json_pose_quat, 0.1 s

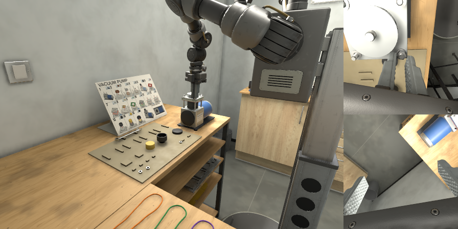R 338 -303 532, 0 1 -100, 53 85 1, 110. L 442 -4 197, 0 0 -100, -96 29 0, 15. Base. Camera -9 886 444, 53 -78 -34, -83 -56 0
{"right": {"position": [0.338, -0.303, 0.532], "rotation": [0.001, 0.275, 0.961, 0.003], "gripper": 0.110}, "left": {"position": [0.442, -0.004, 0.197], "rotation": [0.001, -0.594, 0.805, 0.001], "gripper": 0.015}, "base": [0.000, 0.000, 0.000]}

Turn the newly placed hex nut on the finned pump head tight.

{"right": {"position": [0.338, -0.302, 0.532]}, "left": {"position": [0.438, -0.003, 0.198], "rotation": [0.000, -0.800, 0.600, 0.000]}}
